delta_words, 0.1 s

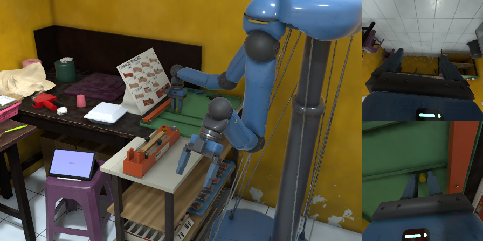R -7 907 1958, 0 100 0, -90 0 43, 28. L 50 674 960, -35 82 -44, 78 0 -62, 94. Base. Camera 932, 1 45 89, 100 -2 0

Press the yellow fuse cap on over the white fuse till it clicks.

R down 1 tipaway 0 close 28 L right 0 B500500500
